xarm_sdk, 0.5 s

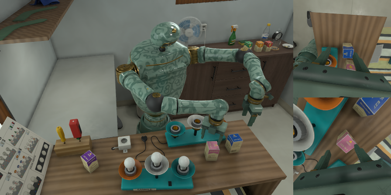R 563 12 136, 3 -4 -100, 85 53 0, 74. L 585 231 196, 0 -1 -100, 87 -49 1, 70. Base. Camera 1027 -581 949, -71 35 -61, 47 88 -3
right.set_servo_cartesian([563.2, 12.0, 136.4, -180.0, 2.8, 121.9])
right.set_gripper_position(575)
left.set_servo_cartesian([585.2, 231.0, 195.6, 179.6, 0.7, 60.7])
left.set_gripper_position(540)
base.move(0.0, 0.0, 0.0)

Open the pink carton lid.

right.set_servo_cartesian([553.2, -1.2, 136.8, -180.4, -21.8, 97.3])
right.set_gripper_position(606)
left.set_servo_cartesian([585.3, 230.8, 195.6, 179.6, 0.7, 60.7])
base.move(0.0, -0.1, 0.0)
